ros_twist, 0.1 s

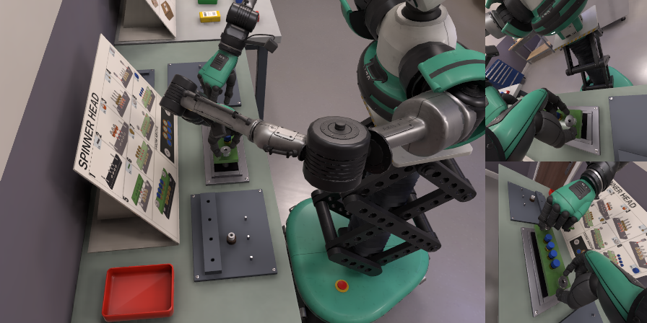R 470 -77 82, 0 -1 -100, 70 71 -1, 16, tips 16 25 124, 16 69 126, 6 45 63, -10 43 56, -22 41 51. L 472 80 84, 2 1 -100, 83 55 2, 17, tips 17 -24 125, 17 -67 126, 6 -45 63, -10 -43 56, -22 -42 51. Base. Camera 522 782 808, -9 -67 -74, -99 11 2

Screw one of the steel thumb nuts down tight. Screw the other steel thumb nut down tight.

right_twist: {linear: {x: 0.003, y: 0.003, z: 0.000}, angular: {x: 0.00, y: 0.01, z: 1.40}}
right_gripper: {position: 0.017}
right_thumb: {thumb_x: 0.000, thumb_y: 0.000, thumb_z: 0.000}
right_index: {index_x: 0.000, index_y: 0.000, index_z: 0.000}
right_middle: {middle_x: 0.000, middle_y: -0.005, middle_z: 0.020}
right_ring: {ring_x: 0.001, ring_y: -0.011, ring_z: 0.021}
right_little: {little_x: 0.000, little_y: 0.000, little_z: 0.000}
left_twist: {linear: {x: 0.003, y: -0.001, z: 0.003}, angular: {x: -0.03, y: 0.00, z: 2.17}}
left_gripper: {position: 0.017}
left_thumb: {thumb_x: -0.012, thumb_y: -0.001, thumb_z: 0.000}
left_index: {index_x: -0.012, index_y: -0.011, index_z: 0.000}
left_middle: {middle_x: 0.000, middle_y: 0.010, middle_z: 0.035}
left_ring: {ring_x: 0.003, ring_y: 0.009, ring_z: 0.039}
left_little: {little_x: -0.002, little_y: 0.005, little_z: 0.015}
cmd_vel: {linear: {x: 0.000, y: 0.000}, angular: {z: 0.00}}
